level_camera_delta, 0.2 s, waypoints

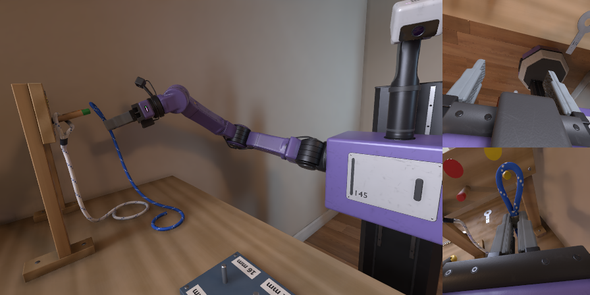R -323 43 613, -87 29 -39, -37 13 92, 12. L 426 129 58, 0 100 0, -65 0 76, 94. Base. Camera 284, -2 21 98, 100 8 0

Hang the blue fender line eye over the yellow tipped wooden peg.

R496504502499502500488 L500500500 B500500500
